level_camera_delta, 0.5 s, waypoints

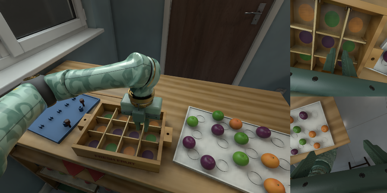R 530 153 124, 0 100 0, 90 0 -44, 110. L -9 382 284, 0 100 -1, 98 0 -20, 16. Base. Head 26 41. Camera 456, 0 66 75, 100 0 0

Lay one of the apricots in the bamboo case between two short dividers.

R500500500 L500473500500500500500 B500500500
